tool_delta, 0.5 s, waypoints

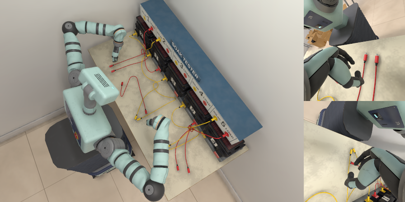R 50 1100 310, 41 88 23, -90 35 27, 13, tips 14 22 91, 14 57 92, 5 36 62. L -219 1168 798, 0 99 15, 26 -14 95, 12, tips 14 -22 90, 14 -57 91, 5 -36 62. Base. Camera 1265, 2 93 38, 100 -2 0

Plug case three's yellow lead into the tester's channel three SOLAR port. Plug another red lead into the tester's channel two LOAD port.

R485538524479535554500t500499500i500500500m500500500 L508500510526541450501t500500500i500499500m500500500 B500500500
